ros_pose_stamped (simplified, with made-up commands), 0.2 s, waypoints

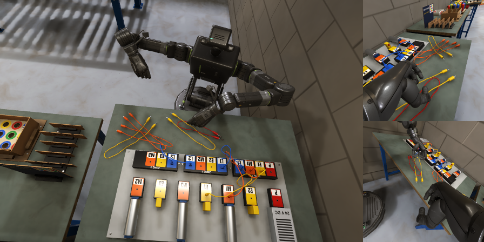R 422 -321 985, -19 18 -97, 71 71 0, 12, tips 17 28 106, 17 66 108, 7 44 74, -10 40 66, -21 39 59. L 563 -3 916, -19 -40 -89, -90 43 0, 12, tips 17 -27 107, 18 -66 108, 7 -44 74, -10 -40 66, -21 -39 59. Base. Camera 1040 27 1742, -47 -9 -88, -32 94 8
right_pose: {position: {x: 0.4218, y: -0.3206, z: 0.9847}, orientation: {x: -0.378, y: -0.916, z: -0.048, w: 0.123}}
right_gripper: {position: 0.0121}
right_thumb: {thumb_x: 0.0174, thumb_y: 0.0278, thumb_z: 0.1065}
right_index: {index_x: 0.0173, index_y: 0.0660, index_z: 0.1080}
right_middle: {middle_x: 0.0066, middle_y: 0.0437, middle_z: 0.0742}
right_ring: {ring_x: -0.0096, ring_y: 0.0401, ring_z: 0.0658}
right_little: {little_x: -0.0209, little_y: 0.0387, little_z: 0.0592}
left_pose: {position: {x: 0.5625, y: -0.0029, z: 0.9156}, orientation: {x: 0.520, y: -0.823, z: 0.123, w: 0.194}}
left_gripper: {position: 0.0125}
left_thumb: {thumb_x: 0.0175, thumb_y: -0.0275, thumb_z: 0.1068}
left_index: {index_x: 0.0175, index_y: -0.0663, index_z: 0.1078}
left_middle: {middle_x: 0.0065, middle_y: -0.0436, middle_z: 0.0741}
left_ring: {ring_x: -0.0100, ring_y: -0.0398, ring_z: 0.0664}
left_little: {little_x: -0.0211, little_y: -0.0390, little_z: 0.0591}
base: {forward: 0.0000, left: 0.0000, turn_left: 0.000}

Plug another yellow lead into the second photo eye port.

right_pose: {position: {x: 0.4219, y: -0.3208, z: 0.9845}, orientation: {x: -0.378, y: -0.916, z: -0.047, w: 0.123}}
right_gripper: {position: 0.0122}
right_thumb: {thumb_x: 0.0175, thumb_y: 0.0275, thumb_z: 0.1065}
right_index: {index_x: 0.0172, index_y: 0.0659, index_z: 0.1079}
right_middle: {middle_x: 0.0064, middle_y: 0.0438, middle_z: 0.0738}
right_ring: {ring_x: -0.0097, ring_y: 0.0405, ring_z: 0.0652}
right_little: {little_x: -0.0206, little_y: 0.0387, little_z: 0.0592}
left_pose: {position: {x: 0.5474, y: -0.0547, z: 0.9016}, orientation: {x: 0.543, y: -0.804, z: 0.136, w: 0.200}}
left_gripper: {position: 0.0127}
left_thumb: {thumb_x: 0.0176, thumb_y: -0.0272, thumb_z: 0.1068}
left_index: {index_x: 0.0178, index_y: -0.0663, index_z: 0.1075}
left_middle: {middle_x: 0.0066, middle_y: -0.0437, middle_z: 0.0742}
left_ring: {ring_x: -0.0103, ring_y: -0.0403, ring_z: 0.0656}
left_little: {little_x: -0.0208, little_y: -0.0389, little_z: 0.0592}
base: {forward: 0.0001, left: 0.0003, turn_left: 0.000}
